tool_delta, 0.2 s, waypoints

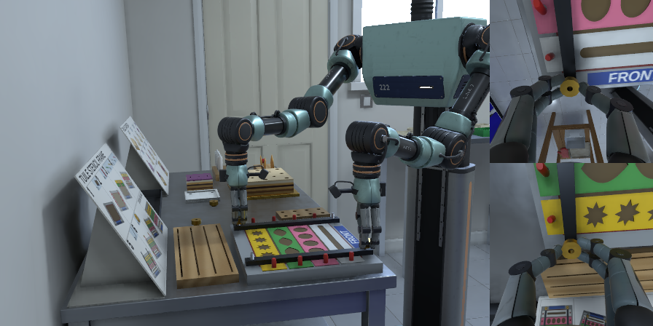R -31 390 1207, -1 100 0, 12 0 -99, 20, tips 0 -21 145, 12 17 146, -12 16 146. L 261 390 1013, 0 100 0, 0 0 100, 20, tips 0 18 144, 12 -18 146, -12 -19 146. Base. Camera 450, -1 20 98, 100 3 0

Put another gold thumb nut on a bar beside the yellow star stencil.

R500499502500501557485t500517494i500487495m500486495 L499499502500500558485t500480491i500514495m500516494 B500500500
